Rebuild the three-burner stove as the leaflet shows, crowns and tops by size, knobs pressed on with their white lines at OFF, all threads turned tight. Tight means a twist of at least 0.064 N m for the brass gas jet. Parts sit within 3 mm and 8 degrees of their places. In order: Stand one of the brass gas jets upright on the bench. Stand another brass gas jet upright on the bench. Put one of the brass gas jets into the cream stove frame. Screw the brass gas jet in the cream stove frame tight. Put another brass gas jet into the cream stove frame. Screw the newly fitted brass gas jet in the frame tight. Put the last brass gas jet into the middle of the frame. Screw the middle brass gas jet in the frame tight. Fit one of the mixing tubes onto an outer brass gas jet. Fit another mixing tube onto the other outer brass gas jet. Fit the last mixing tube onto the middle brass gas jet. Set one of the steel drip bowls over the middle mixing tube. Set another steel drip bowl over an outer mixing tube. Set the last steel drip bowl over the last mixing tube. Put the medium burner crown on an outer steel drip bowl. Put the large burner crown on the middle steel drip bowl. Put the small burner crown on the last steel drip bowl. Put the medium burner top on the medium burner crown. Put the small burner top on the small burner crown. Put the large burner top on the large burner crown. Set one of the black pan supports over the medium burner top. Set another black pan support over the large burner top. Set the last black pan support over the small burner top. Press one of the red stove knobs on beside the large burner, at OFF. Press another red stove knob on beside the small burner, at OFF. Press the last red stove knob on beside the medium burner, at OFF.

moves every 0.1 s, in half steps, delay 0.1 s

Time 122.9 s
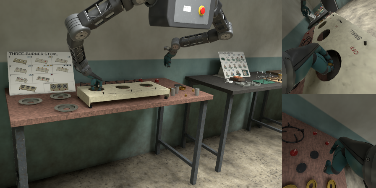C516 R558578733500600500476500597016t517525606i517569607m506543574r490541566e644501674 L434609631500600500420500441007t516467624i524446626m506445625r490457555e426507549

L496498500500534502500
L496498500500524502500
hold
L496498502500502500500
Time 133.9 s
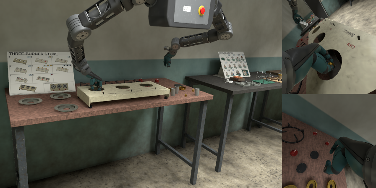C516 R558578734500600500476500597016t517525606i517569607m506543575r490541566e644501674 L433608631499600501411500454003t517465624i525443626m505452624r490457556e426507553

Lt497488496i497513495m501501499
L500500498500508500500
L500500498500524500500t496487496
L500500498500532500500t496485494i496514494
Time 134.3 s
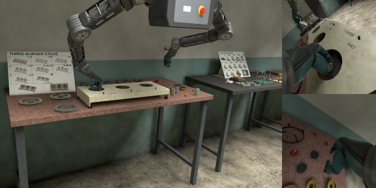C516 R558578734500600500476500597016t517525606i517569607m506543575r490541566e644501674 L433608631499600500411500455004t516466624i525443626m506452624r490457556e426507554

L502500498500528500500t497483494i495515494m500502499
L498500496498526500500t503488496i496514494m500501500
L498500496498532500500t507488496i496515494m500501500
L498500496498530502500t508485495i497517493m499502499e504496530
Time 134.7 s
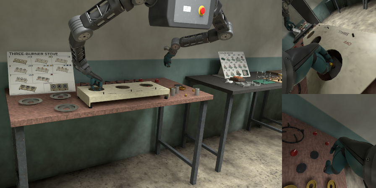C516 R558578734500600500476500597016t517525606i517569607m506543575r490541566e644501674 L434608631500600500403500476000t509463623i524443626m506453624r490457555e427509561

L498500496500518502500
Lt507483494i496519492m500502499
Lm500502500
hold
